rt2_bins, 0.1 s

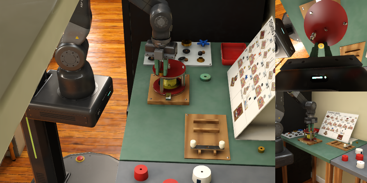R 406 20 114, 0 0 -100, 100 -1 0, 19. Base. Camera 729 -1366 1041, -24 78 -58, 96 26 -4

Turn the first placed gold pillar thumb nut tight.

0 128 128 128 128 128 83 255 128 128 128
